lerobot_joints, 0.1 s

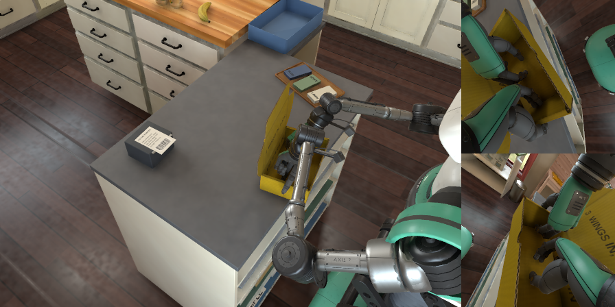R joints 37 37 -38 105 69 -73 -38, 461 -86 877, 6 1 -100, 23 97 2, 28, tips 17 30 123, 24 72 125, 6 74 126, -10 40 66, -22 39 59. L joints 58 20 -62 102 43 -104 -9, 437 49 904, 2 61 -79, -37 74 56, 37, tips 16 -23 124, 24 -74 125, 6 -77 125, -10 -40 62, -21 -40 57. Torso joints 277. Base. Camera 158 704 1871, 39 -52 -76, -80 -59 0
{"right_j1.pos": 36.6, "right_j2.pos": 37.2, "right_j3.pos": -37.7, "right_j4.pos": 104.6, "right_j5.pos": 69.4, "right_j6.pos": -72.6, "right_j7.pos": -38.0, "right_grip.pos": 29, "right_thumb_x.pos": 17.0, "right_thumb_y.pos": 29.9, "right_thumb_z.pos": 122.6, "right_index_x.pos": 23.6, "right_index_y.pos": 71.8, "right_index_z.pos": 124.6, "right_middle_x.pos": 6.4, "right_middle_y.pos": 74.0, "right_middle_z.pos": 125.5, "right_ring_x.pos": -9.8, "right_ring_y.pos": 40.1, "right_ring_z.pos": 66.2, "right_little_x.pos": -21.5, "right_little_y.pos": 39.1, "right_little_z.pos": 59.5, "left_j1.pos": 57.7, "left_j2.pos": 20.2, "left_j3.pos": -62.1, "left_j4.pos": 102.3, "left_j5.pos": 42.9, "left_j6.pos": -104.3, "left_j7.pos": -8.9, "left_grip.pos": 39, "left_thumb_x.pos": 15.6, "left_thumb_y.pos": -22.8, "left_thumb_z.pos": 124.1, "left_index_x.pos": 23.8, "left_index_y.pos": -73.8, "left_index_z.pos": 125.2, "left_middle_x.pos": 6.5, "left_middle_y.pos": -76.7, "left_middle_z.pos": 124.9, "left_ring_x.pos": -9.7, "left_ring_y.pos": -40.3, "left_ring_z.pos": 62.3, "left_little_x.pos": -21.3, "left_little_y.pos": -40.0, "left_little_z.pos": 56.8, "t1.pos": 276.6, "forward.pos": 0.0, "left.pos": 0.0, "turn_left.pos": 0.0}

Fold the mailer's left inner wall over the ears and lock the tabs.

{"right_j1.pos": 36.1, "right_j2.pos": 37.1, "right_j3.pos": -38.5, "right_j4.pos": 103.3, "right_j5.pos": 68.5, "right_j6.pos": -72.3, "right_j7.pos": -38.9, "right_grip.pos": 39, "right_thumb_x.pos": 15.0, "right_thumb_y.pos": 17.9, "right_thumb_z.pos": 124.6, "right_index_x.pos": 23.2, "right_index_y.pos": 68.5, "right_index_z.pos": 125.2, "right_middle_x.pos": 6.5, "right_middle_y.pos": 74.2, "right_middle_z.pos": 125.6, "right_ring_x.pos": -9.9, "right_ring_y.pos": 40.2, "right_ring_z.pos": 66.5, "right_little_x.pos": -21.0, "right_little_y.pos": 39.2, "right_little_z.pos": 59.2, "left_j1.pos": 57.8, "left_j2.pos": 20.4, "left_j3.pos": -62.2, "left_j4.pos": 101.5, "left_j5.pos": 43.0, "left_j6.pos": -104.2, "left_j7.pos": -9.6, "left_grip.pos": 23, "left_thumb_x.pos": 15.5, "left_thumb_y.pos": -25.9, "left_thumb_z.pos": 123.7, "left_index_x.pos": 23.6, "left_index_y.pos": -71.7, "left_index_z.pos": 125.1, "left_middle_x.pos": 6.4, "left_middle_y.pos": -73.3, "left_middle_z.pos": 124.7, "left_ring_x.pos": -9.7, "left_ring_y.pos": -39.8, "left_ring_z.pos": 62.9, "left_little_x.pos": -20.9, "left_little_y.pos": -40.0, "left_little_z.pos": 57.0, "t1.pos": 275.9, "forward.pos": 0.0, "left.pos": 0.1, "turn_left.pos": 0.0}
